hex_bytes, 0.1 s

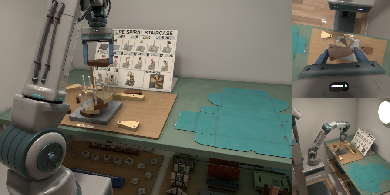R -186 282 895, -1 91 -40, -100 0 3, 81. Camera 511, -1 44 90, 100 3 0

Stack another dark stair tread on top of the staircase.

7EA7F68298008008005B2
